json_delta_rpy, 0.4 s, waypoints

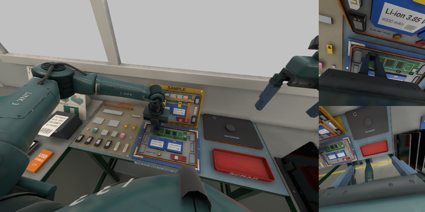R 386 -255 1058, 0 0 -100, 0 -100 0, 110. L 455 103 783, 1 0 -100, 0 -100 0, 15. Base. Head 12 43. Camera 110 17 1268, 71 15 -69, 21 -98 0

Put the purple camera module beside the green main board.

{"right": {"position": {"x": 0.3, "y": 0.0, "z": -0.1}}, "left": {"position": {"x": -0.2, "y": 0.5, "z": 3.5}, "rotation": {"roll": 0.0, "pitch": 0.1, "yaw": 0.5}, "grip": 0.27}, "base": {"forward": -0.3, "left": -0.1, "turn_left": 0.0}}
